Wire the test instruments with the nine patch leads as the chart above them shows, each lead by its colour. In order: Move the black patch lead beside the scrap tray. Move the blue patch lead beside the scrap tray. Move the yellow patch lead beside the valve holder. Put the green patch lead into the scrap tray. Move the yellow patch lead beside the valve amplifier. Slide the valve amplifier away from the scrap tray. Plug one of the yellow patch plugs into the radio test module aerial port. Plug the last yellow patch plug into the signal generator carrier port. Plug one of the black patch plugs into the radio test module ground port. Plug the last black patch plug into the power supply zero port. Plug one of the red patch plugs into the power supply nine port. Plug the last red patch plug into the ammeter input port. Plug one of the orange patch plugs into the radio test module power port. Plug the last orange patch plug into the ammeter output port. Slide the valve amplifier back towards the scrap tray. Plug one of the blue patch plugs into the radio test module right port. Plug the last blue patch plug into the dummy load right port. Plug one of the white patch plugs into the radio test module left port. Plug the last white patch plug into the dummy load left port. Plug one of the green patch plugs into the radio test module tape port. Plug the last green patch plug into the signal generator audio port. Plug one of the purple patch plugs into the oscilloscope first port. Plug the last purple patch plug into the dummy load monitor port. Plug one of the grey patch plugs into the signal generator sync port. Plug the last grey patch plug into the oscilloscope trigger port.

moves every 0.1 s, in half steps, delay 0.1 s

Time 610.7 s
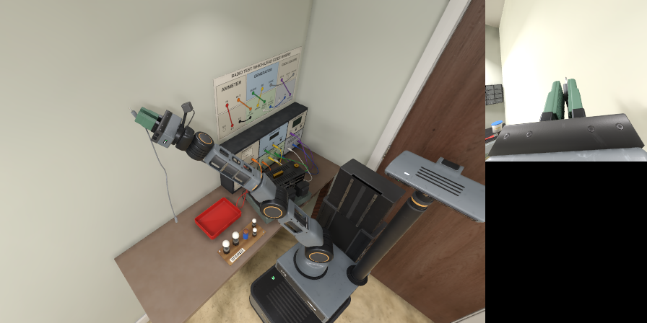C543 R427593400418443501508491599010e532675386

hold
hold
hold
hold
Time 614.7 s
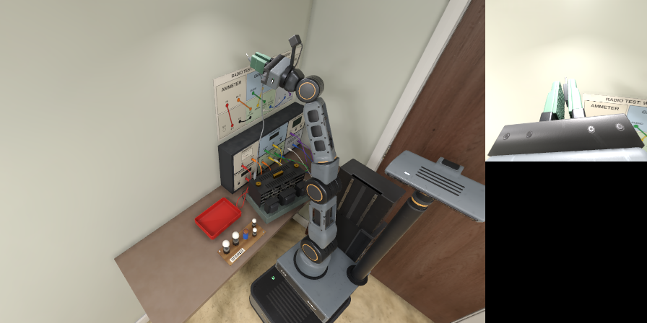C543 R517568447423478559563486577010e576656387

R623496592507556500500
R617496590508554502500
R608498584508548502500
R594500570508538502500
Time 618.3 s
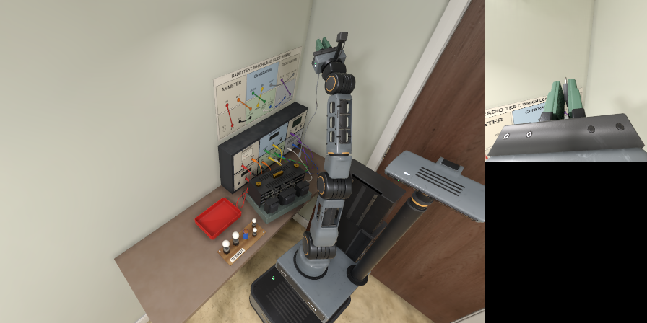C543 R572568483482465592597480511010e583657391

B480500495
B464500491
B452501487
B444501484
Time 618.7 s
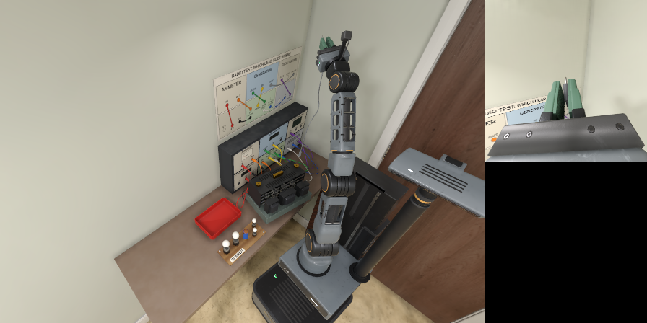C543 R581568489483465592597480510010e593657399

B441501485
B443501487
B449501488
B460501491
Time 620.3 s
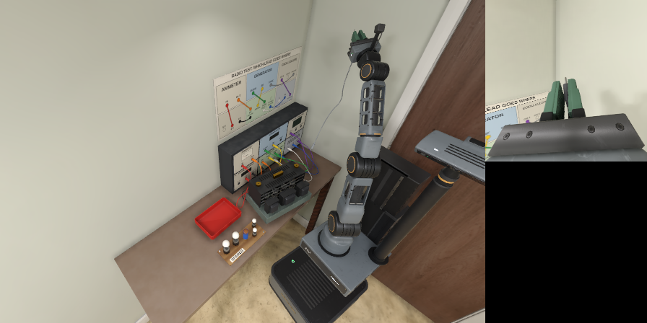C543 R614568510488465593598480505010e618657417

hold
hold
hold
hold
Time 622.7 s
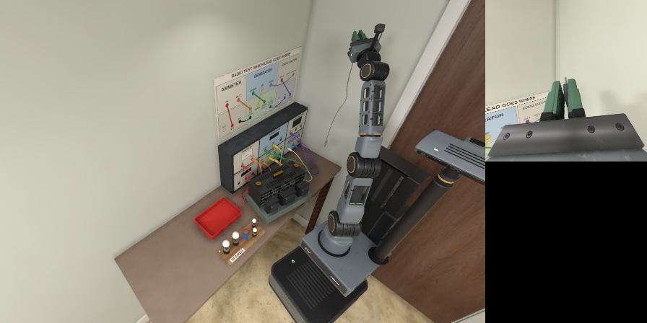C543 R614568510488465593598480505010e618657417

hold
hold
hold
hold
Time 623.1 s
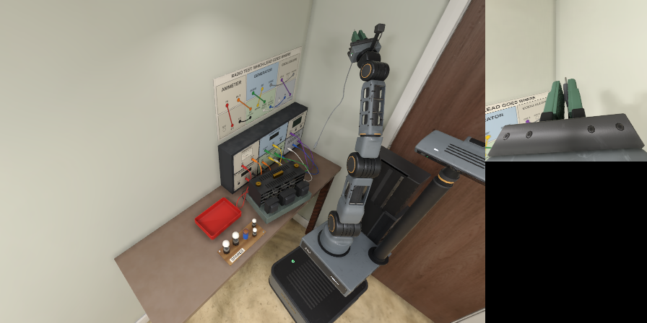C543 R614568510488465593598480505010e618657417

hold
hold
hold
hold
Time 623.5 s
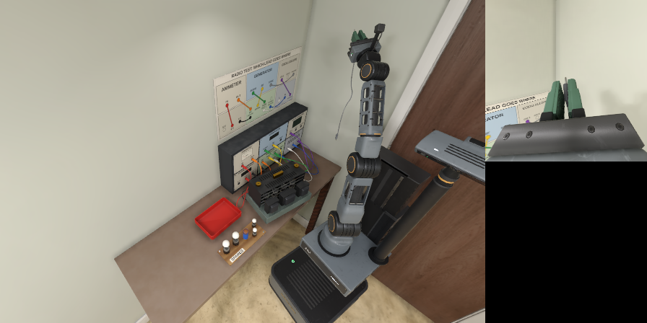C543 R614568510488465593598480505010e618657417

hold
hold
hold
hold
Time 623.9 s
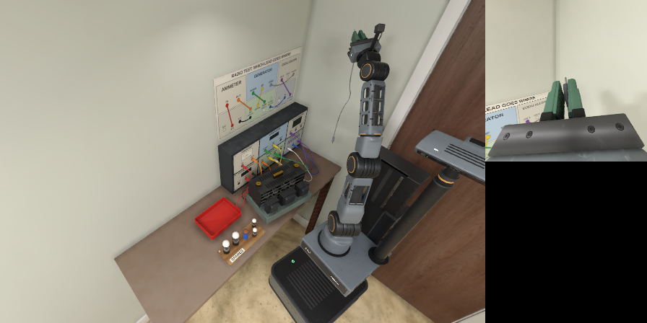C543 R614568510488465593598480505010e618657417

hold
hold
hold
hold
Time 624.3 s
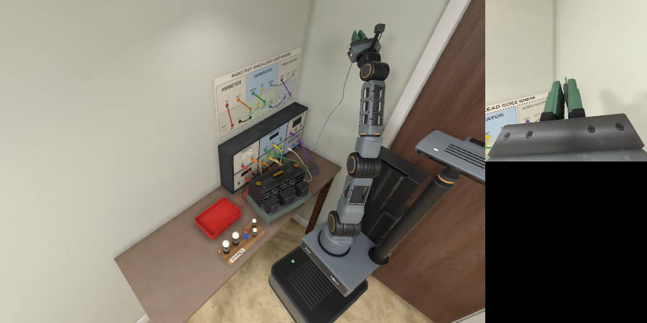C543 R614568510488465593598480505010e618657417

hold
hold
hold
hold
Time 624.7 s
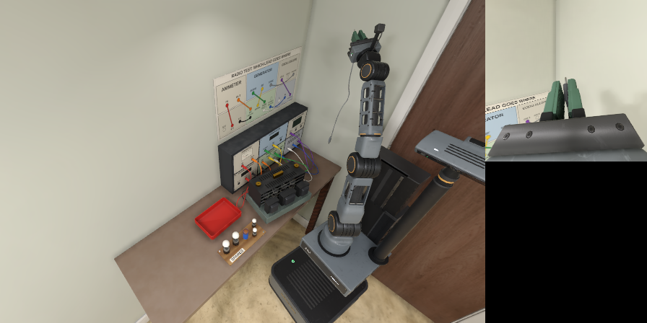C543 R614568510488465593598480505010e618657417

hold
hold
hold
hold
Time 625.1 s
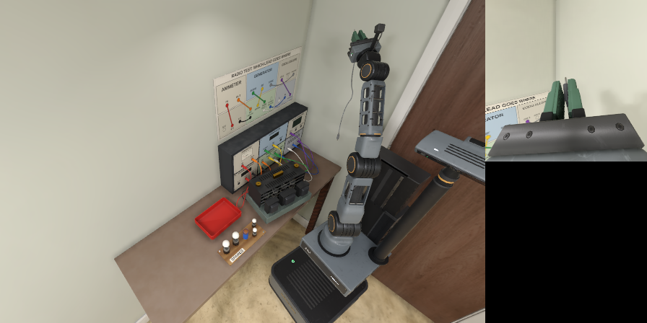C543 R614568510488465593598480505010e618657417

hold
hold
hold
hold
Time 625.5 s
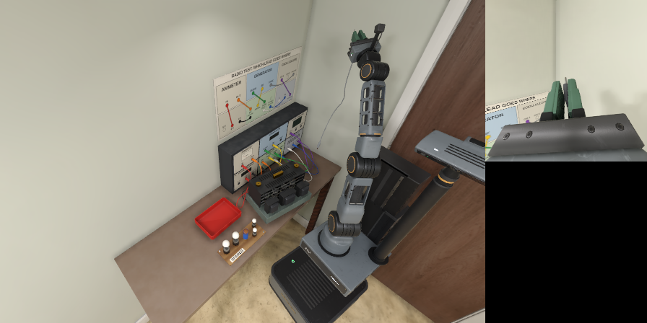C543 R614568510488465593598480505010e618657417

hold
hold
hold
hold
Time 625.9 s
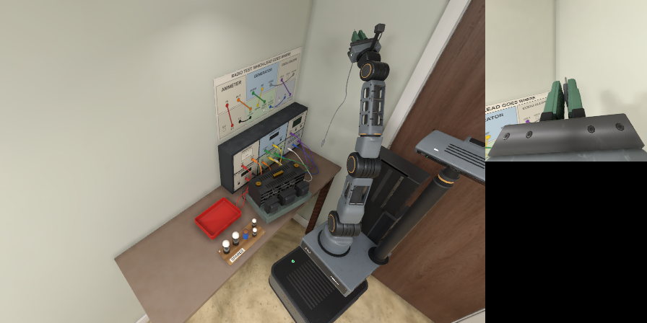C543 R614568510488465593598480505010e618657417

hold
hold
hold
hold
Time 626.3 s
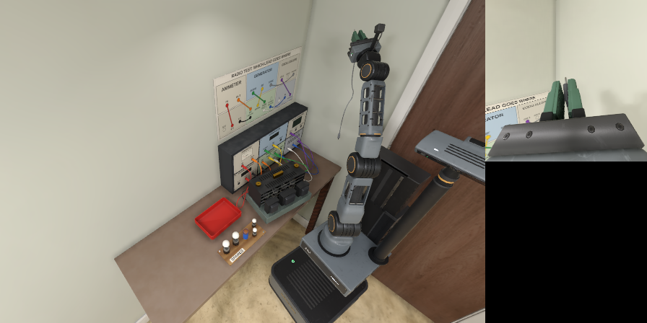C543 R614568510488465593598480505010e618657417

hold
hold
hold
hold
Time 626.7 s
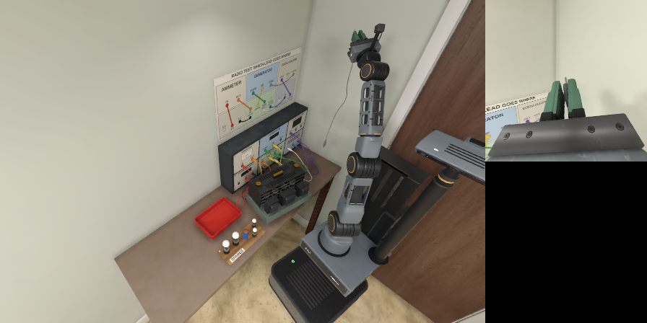C543 R614568510488465593598480505010e618657417

hold
hold
hold
hold
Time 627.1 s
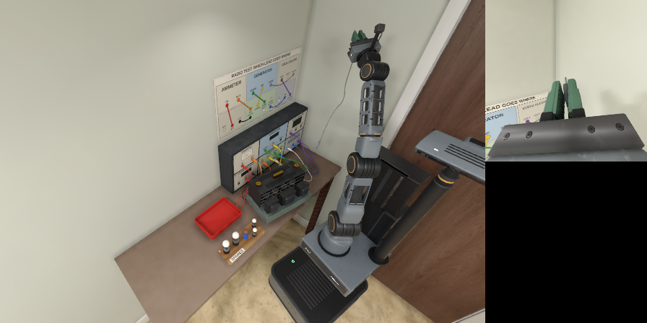C543 R614568510488465593598480505010e618657417

hold
hold
hold
hold
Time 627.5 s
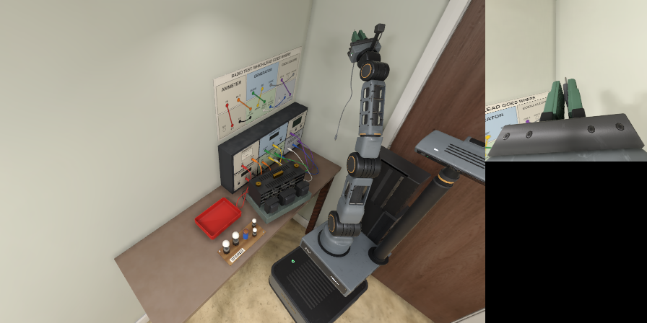C543 R614568510488465593598480505010e618657417

hold
hold
hold
hold
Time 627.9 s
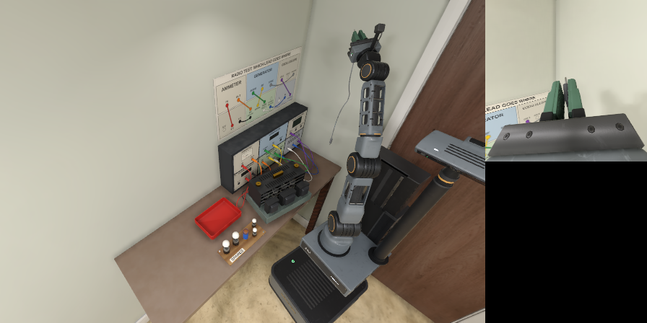C543 R614568510488465593598480505010e618657417

hold
hold
hold
hold
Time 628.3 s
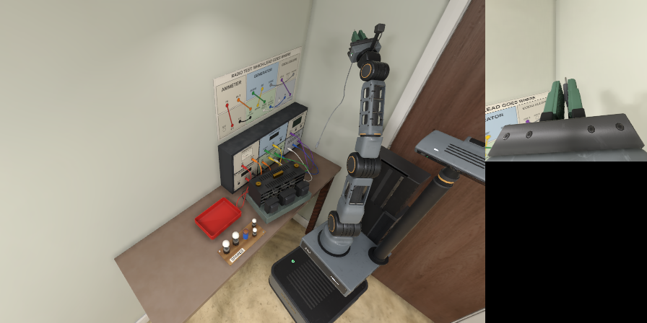C543 R614568510488465593598480505010e618657417

hold
hold
hold
hold
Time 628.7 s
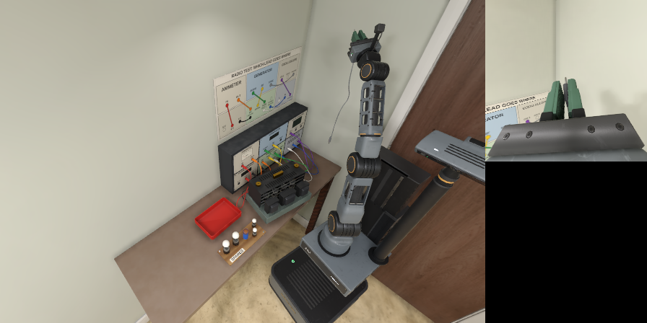C543 R614568510488465593598480505010e618657417

hold
hold
hold
hold
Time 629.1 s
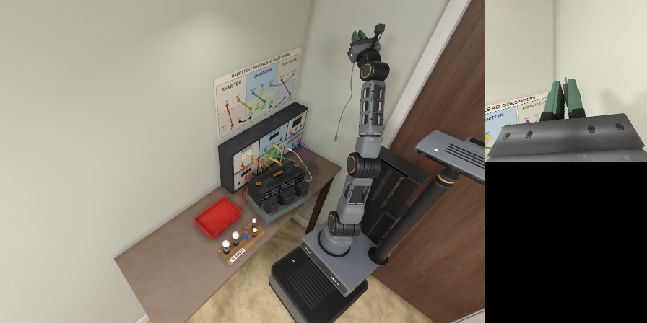C543 R614568510488465593598480505010e618657417

hold
hold
hold
hold
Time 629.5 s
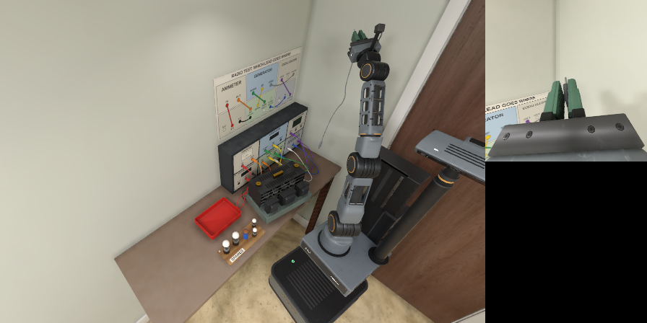C543 R614568510488465593598480505010e618657417

hold
hold
hold
hold
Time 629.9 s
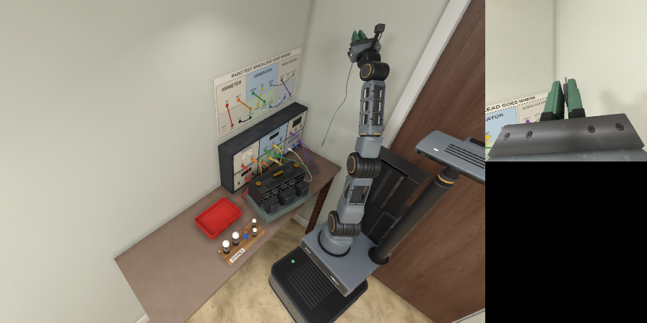C543 R614568510488465593598480505010e618657417

hold
hold
hold
hold
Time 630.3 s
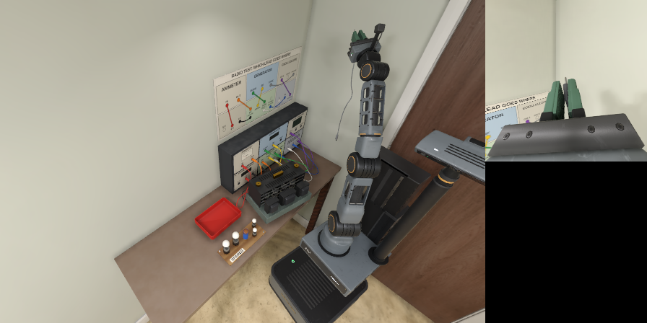C543 R614568510488465593598480505010e618657417

hold
hold
hold
hold
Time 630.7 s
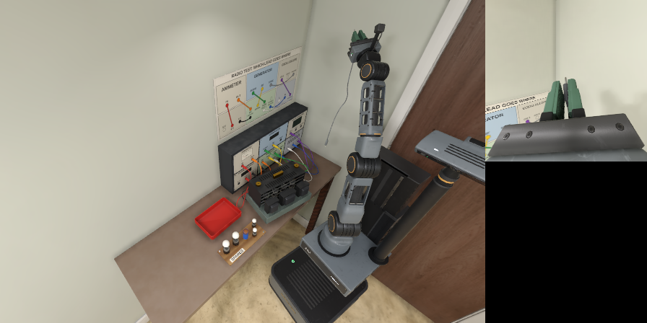C543 R614568510488465593598480505010e618657417

hold
hold
hold
hold
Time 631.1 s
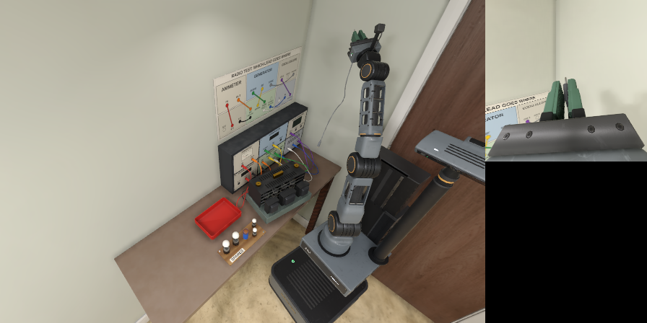C543 R614568510488465593598480505010e618657417

hold
hold
hold
hold
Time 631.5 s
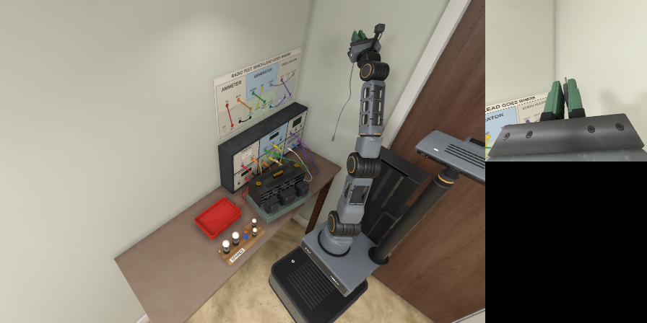C543 R614568510488465593598480505010e618657417

hold
hold
hold
hold
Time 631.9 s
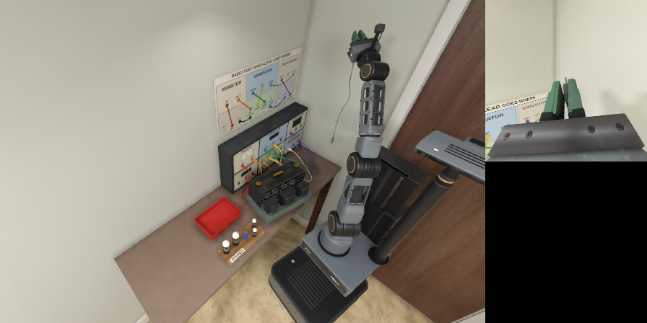C543 R614568510488465593598480505010e618657417

hold
hold
hold
hold
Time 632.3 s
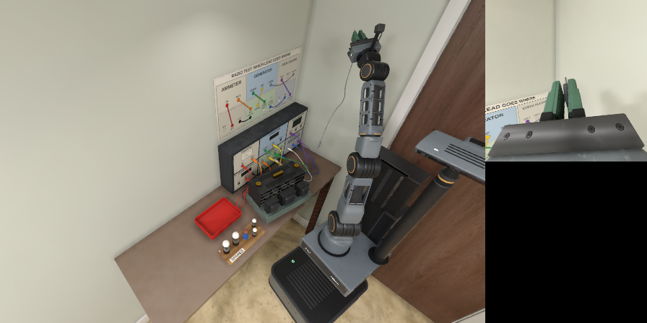C543 R614568510488465593598480505010e618657417

hold
hold
hold
hold
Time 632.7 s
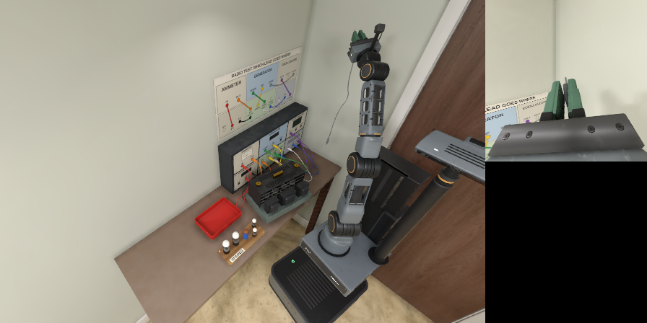C543 R614568510488465593598480505010e618657417

hold
hold
hold
hold
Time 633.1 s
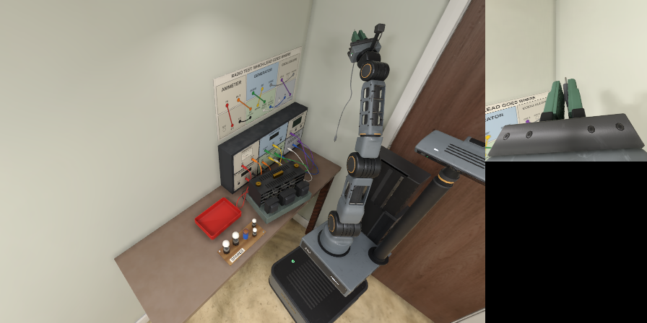C543 R614568510488465593598480505010e618657417

hold
hold
hold
hold
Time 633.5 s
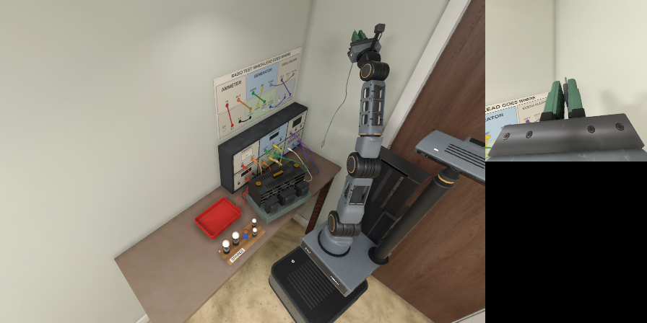C543 R614568510488465593598480505010e618657417

hold
hold
hold
hold
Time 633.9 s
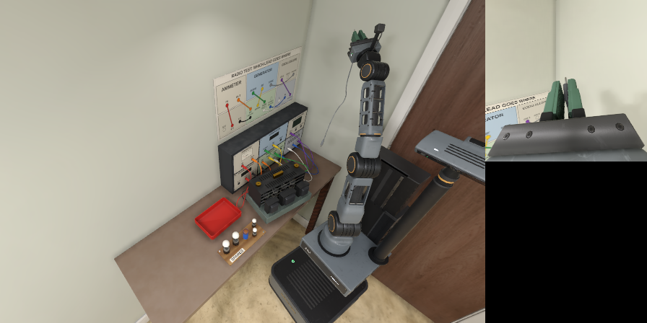C543 R614568510488465593598480505010e618657417

hold
hold
hold
hold
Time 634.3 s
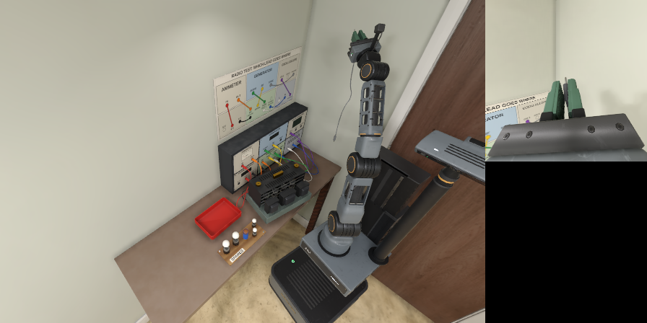C543 R614568510488465593598480505010e618657417

hold
hold
hold
hold
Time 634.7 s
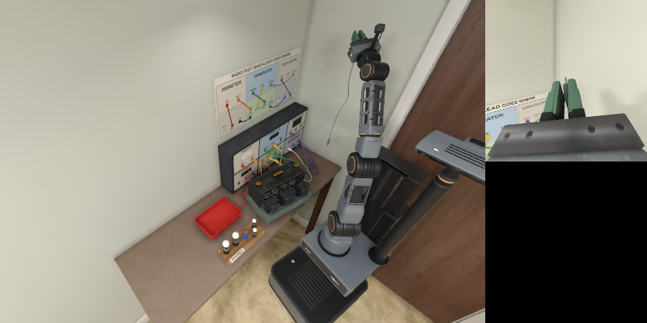C543 R614568510488465593598480505010e618657417

hold
hold
hold
hold
